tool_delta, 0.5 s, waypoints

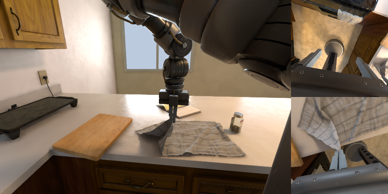R 107 269 515, -1 100 0, 98 1 -21, 2. L -206 27 12, 0 100 0, 9 0 100, 110. Camera 432, -1 31 95, 100 2 0

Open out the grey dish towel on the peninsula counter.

R514587587500501541498 L500501500
